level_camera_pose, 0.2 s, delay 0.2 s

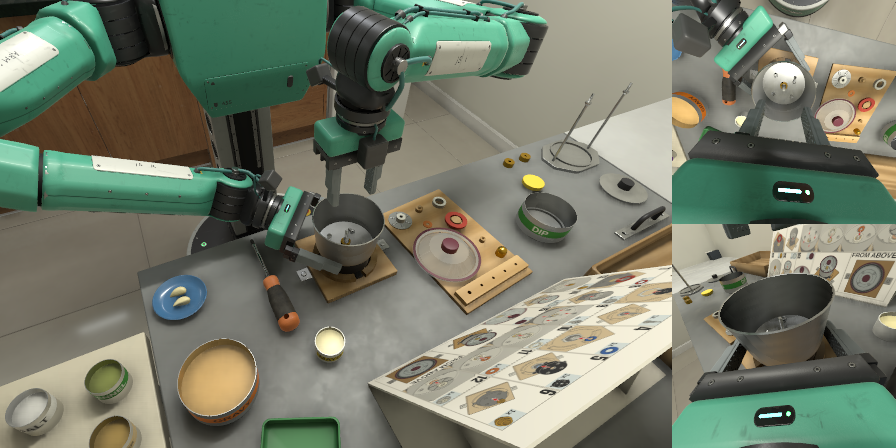R 38 497 417, 94 25 -22, -23 0 -97, 110. L 46 378 415, 0 100 0, 88 0 47, 54. Base. Camera 550, 4 74 67, 100 -6 0
R510624354594525478477500403110 L512594354500600500588500547054 B500500500

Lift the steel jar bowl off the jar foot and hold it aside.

R511625354594525478477500403110 L512595354500600500588500547054
